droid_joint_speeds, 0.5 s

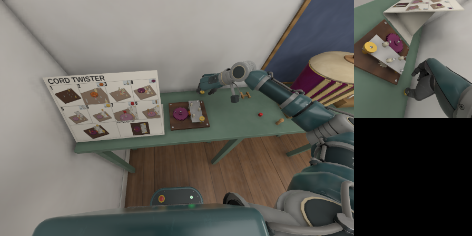R joints 57 56 -62 97 90 -53 -60, 580 -168 868, 37 -4 -93, 12 99 1, 23, tips 15 21 125, 15 73 126, 7 43 74, -10 40 66, -22 39 59. Torso joints 654. Base. Camera 122 -7 1361, 53 -2 -85, -4 -100 0

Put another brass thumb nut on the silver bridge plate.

[0.01, -0.31, 0.13, -0.70, 0.45, -0.33, -1.29, 0.77, 0.000, 0.000, 0.000, 0.000, 0.000, 0.000, 0.000, 0.000, 0.000, 0.000, 0.000, 0.000, 0.000, 0.000, 0.000, 0.000, 0.000, 0.000, 0.000]
